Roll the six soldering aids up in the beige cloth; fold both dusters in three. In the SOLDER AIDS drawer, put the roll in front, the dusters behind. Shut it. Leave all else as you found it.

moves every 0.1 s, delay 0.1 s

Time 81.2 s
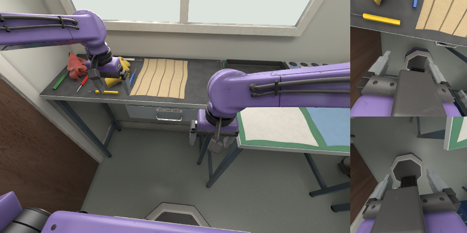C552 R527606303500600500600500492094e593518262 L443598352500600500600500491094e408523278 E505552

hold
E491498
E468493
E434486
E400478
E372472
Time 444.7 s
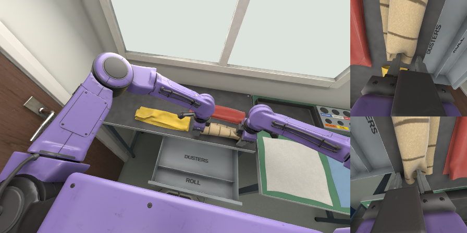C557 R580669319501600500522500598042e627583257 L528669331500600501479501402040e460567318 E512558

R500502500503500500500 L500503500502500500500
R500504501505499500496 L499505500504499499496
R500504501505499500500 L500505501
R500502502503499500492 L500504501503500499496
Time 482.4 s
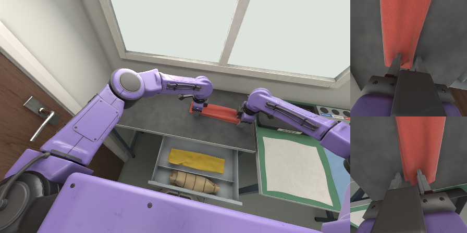C557 R586671345502600508521492597042e618586269 L529671361501600508478508403040e466577317 E512558

R501502501500500500493 L501501501500499499494
R502502501 L501501502
R502502502500500500496 L501501502501499499496
R502502503501500499500 L501501503501500500500
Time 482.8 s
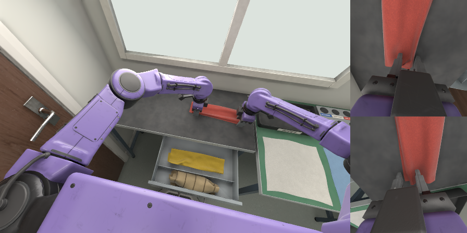C557 R586671345502600508521492597031e618586270 L530671362502600508479509403030e466578317 E512558

R501502503501500499495 L501501503501500500496
R501502503 L501501504502500500500
R501502504501500500497 L501501503502500500497
R501502504502500500500 L501501503
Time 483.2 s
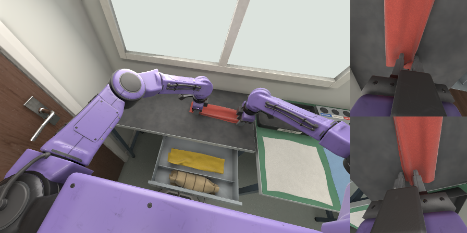C557 R586671346502600509521491597024e618586270 L530671362502599510479510403023e466577317 E512558

R501502504502500500495 L501501503502500499496
R501502504503500500500 L501501504
R501502504502500500497 L501501504502500499496
R501502504503500499500 L501501504502500500500
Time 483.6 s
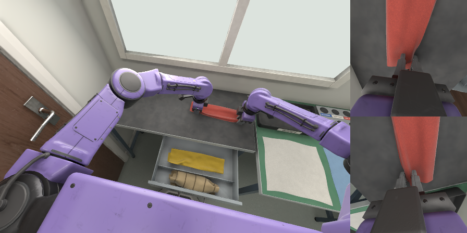C557 R586671347503599512521488597016e618586270 L530671363503599512479512403016e466577317 E512558

R501502504503500499496 L500501504503500500496
R502502504504500499500 L501501504504500499500
R502502504504500499494 L501501504504500499494
R502501505504500499494 L501501505504500499494
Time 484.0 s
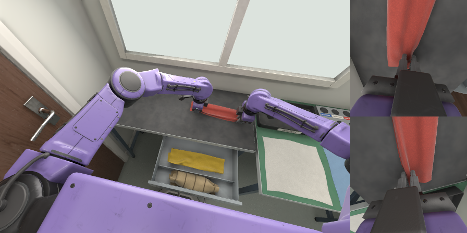C557 R587671348504599515521484597008e619586269 L530670364504599516480516403005e466576317 E512558

R501502506 L500503506
R501502506502500500500
L499503504501500500500
L499502502500500500495
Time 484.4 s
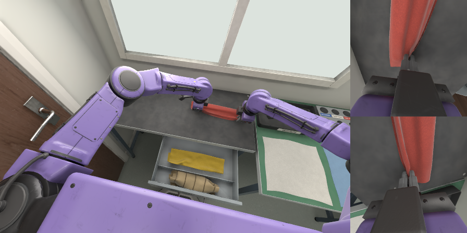C557 R587671349504598518521482596008e619586269 L531670365504598518480519404004e466576317 E512558

hold
hold
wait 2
R501497502 L500497501
R501492502499500500500 L500493502499500501500
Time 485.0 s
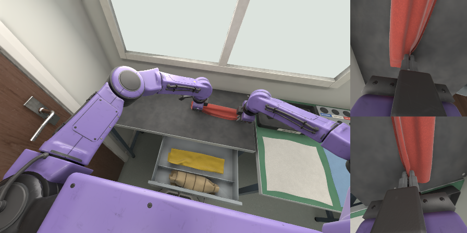C557 R587671349504598518521481596008e619586269 L530670365504598518480519404003e466575317 E512558

R501488502498500500500e500498501 L500488502498501501500
R500485501497500501500 L500485502497501501500
R500485500497501501500 L499484501
R500484499 L500484499497500501500
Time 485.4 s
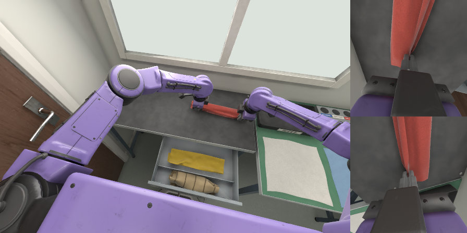C557 R587667349503599516521484596004e619585268 L530667365504599516479517404003e465573317 E512558

R500483499498500500500 L499484498
R499482498498500500500 L499483497498500501500
R499481497498500500500 L497481496498500501500
R498481496498500500500 L497481494498500501500
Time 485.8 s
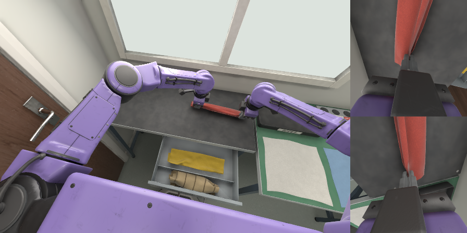C557 R587661349503599514521486597004e619582268 L530661365503599514478514403003e464570317 E512558

R497480496498500500500 L496480493
R496481496498500500500 L495480492498500501500e490487502
R497480496498500501500e502495498 L495480492
R497482495498500501500 L496482492498500500500
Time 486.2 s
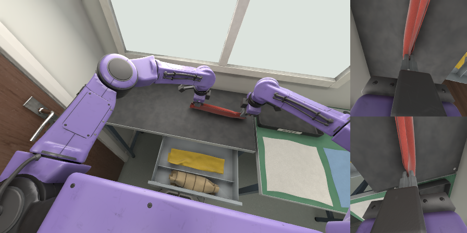C557 R586656348503599512521488597004e620579268 L529655363502599512479513403003e461566318 E512558

R498487496 L497487494
R499493497
L499497499499500501500
hold
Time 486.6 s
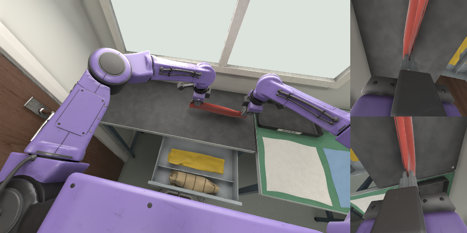C557 R585652347502599511521489597004e621579267 L528652361503599511478511403003e460563318 E512558

hold
hold
hold
hold
R492498487501500499500 L492499486501500500500
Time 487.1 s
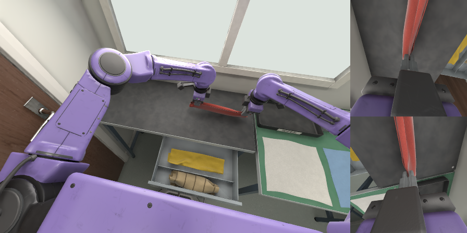C557 R585652346502599510521489597004e621579267 L528652361502599510478511403003e460564318 E512558

R484497474 L483497472
R477495462502500499500 L476496459502500499500e471468499
R474494458502500499500 L472494454502499499500e469470498
R473494457502500499500 L472495452502499499500
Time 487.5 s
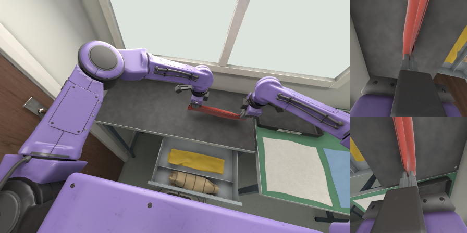C557 R581651339503599512521488597004e624578262 L524651353503599512478513403003e453555317 E512558

R474496458502500499500 L472495453
R474497458 L473496454502500500500
R474498457502500500500e508500485 L473498454502500500500e482473491
R475500457502500499500 L474500454503500500500e486477491
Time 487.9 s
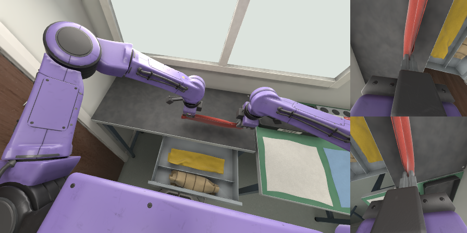C557 R572649325504599515521485597004e627576257 L515649338504599515479516403003e445545315 E512558

R476503456503500499500 L475503455503500500500
R477506457504500499500 L476506457503500499500
R478509458504500499500 L477509458504500499500
R480514462504500499500 L479514462504500499500e505489494
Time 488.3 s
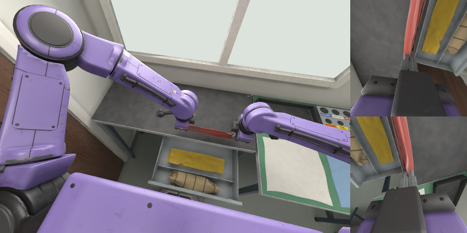C557 R565650312505598519521481596004e629577254 L508650324504598519479519404003e443539312 E512558

R483519468505500499500 L482519468505500499500e512497497
R488527479505500499500 L488527479505500499500e515508503
R493532490505500499500 L493532489505500499500e518517507
R496536497505500499500 L497536497505500499500e519525510
